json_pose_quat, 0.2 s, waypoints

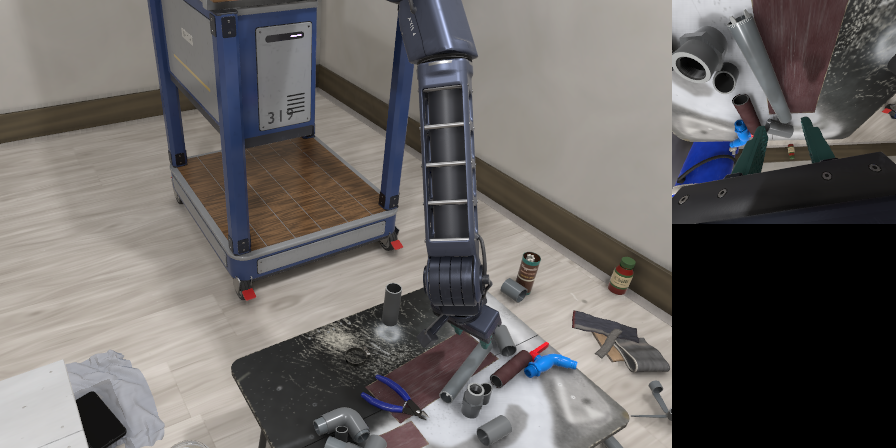R 943 -47 348, -12 47 -87, -95 -30 -4, 45. Camera 1459 -678 1118, -70 43 -57, 50 86 4
{"arm": {"position": [0.943, -0.047, 0.348], "rotation": [0.163, -0.785, 0.567, 0.191], "gripper": 0.045}}

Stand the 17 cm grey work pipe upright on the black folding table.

{"arm": {"position": [0.950, -0.041, 0.347], "rotation": [0.166, -0.804, 0.535, 0.200]}}
